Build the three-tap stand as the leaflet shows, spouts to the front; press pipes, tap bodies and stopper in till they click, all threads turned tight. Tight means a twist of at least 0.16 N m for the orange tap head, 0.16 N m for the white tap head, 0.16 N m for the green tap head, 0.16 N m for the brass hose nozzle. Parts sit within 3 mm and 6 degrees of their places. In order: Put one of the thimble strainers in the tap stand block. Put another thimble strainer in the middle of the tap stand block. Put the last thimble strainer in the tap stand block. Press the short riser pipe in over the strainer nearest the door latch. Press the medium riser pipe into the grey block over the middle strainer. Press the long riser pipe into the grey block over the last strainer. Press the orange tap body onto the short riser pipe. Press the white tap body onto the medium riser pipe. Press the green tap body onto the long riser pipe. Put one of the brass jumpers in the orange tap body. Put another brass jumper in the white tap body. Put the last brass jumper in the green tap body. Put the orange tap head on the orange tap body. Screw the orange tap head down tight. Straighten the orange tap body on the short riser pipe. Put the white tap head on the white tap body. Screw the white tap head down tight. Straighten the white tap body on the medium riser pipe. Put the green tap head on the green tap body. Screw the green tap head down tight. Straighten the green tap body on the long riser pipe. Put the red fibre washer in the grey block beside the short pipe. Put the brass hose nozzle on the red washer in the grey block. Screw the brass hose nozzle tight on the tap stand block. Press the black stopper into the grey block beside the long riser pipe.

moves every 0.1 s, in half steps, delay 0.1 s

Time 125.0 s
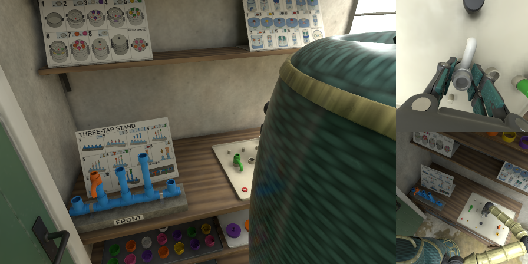C529 R585661489500600500403500477033e679540450

R424452465e462478522
R414456461e448474528
R410458457e442478529
R410460455e438480529
R410460455e438476527
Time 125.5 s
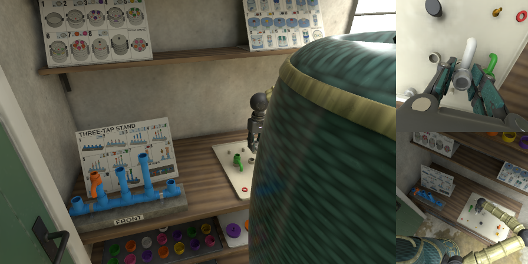C529 R561648477500600500403501477033e665533457

R410460457e432478527
R410462457e430478525
R410462457e426478523
R412462457e424480521
R410460457e424478519
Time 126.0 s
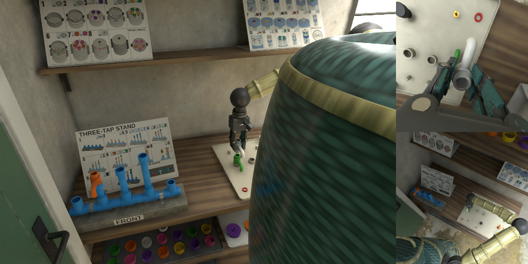C529 R539639467500600500403501477033e649528463

R410462457e420480517
R410460457e420478513
R410460457e418476509
R410462457e418480507
R412462455e414478503
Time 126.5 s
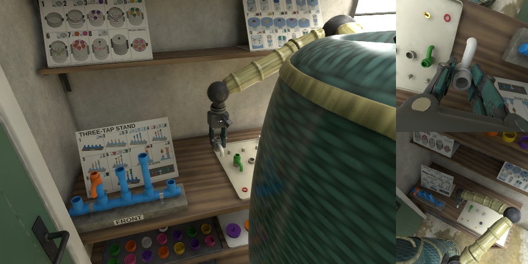C529 R513627454501600500403501477033e622521467

R412460457e418480501
R410460457e416480497
R410460455e416482495
R410460457e416482491
R412462457e414482487
